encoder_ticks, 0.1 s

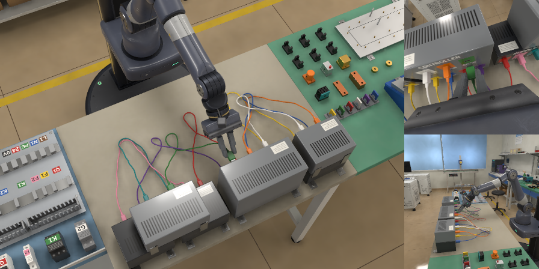R joints -3 36 70 -5 34 6, 706 21 126, 64 -2 -77, -1 -100 1, 20. Torso joints 356. Base. Camera 1267 -398 1503, -42 24 -88, 46 89 2
2016,2459,2849,1992,2435,2119,20,356,0,0,2048

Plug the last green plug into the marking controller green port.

2015,2462,2843,1991,2438,2121,0,356,0,0,2048
